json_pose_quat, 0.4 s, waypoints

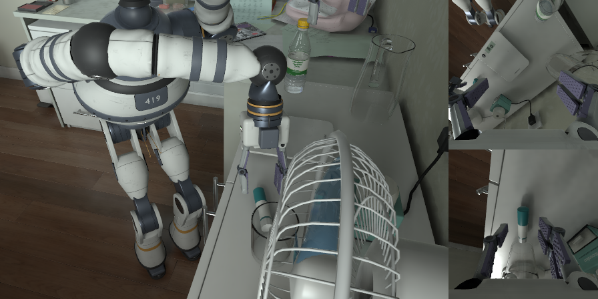R 486 71 859, 21 -10 -97, 42 91 0, 58. L 336 352 1087, 0 0 -100, 0 100 0, 120. Camera 848 -236 1348, -65 39 -65, 52 86 0
{"right": {"position": [0.486, 0.071, 0.859], "rotation": [0.116, 0.212, 0.970, -0.026], "gripper": 0.058}, "left": {"position": [0.336, 0.352, 1.087], "rotation": [0.001, 0.000, 1.000, 0.000], "gripper": 0.120}}

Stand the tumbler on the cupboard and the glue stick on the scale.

{"right": {"position": [0.494, 0.068, 0.826], "rotation": [0.117, 0.217, 0.969, -0.027], "gripper": 0.054}}
